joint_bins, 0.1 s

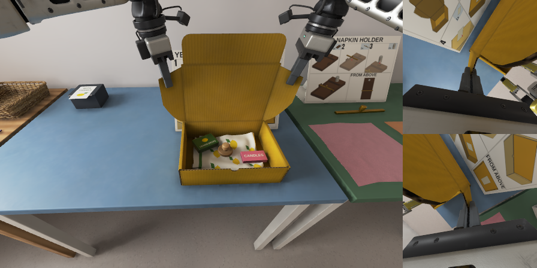R joints 103 31 -87 54 -80 99 -49, 579 -232 238, 4 14 -99, 97 -26 0, 2. L joints 112 24 -102 67 -67 88 -23, 549 120 237, 6 -13 -99, -91 -42 0, 2. Torso joints 359. Base. Head 3 43. Camera 122 4 437, 73 4 -68, 5 -100 0

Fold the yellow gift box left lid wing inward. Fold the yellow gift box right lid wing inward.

129 132 128 139 127 125 154 1 131 129 126 135 127 125 153 1 128 128 128 128 128 128
